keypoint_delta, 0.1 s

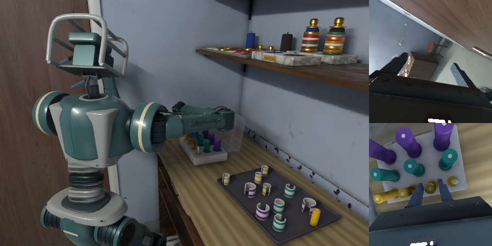R 62 565 1197, 40 91 14, 31 0 -95, 37. L -564 215 1145, -87 44 -22, 35 87 36, 110. Base. Camera 667, 0 36 93, 100 -1 0

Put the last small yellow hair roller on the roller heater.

R500500500499500504502500496 L500500500 B500500500
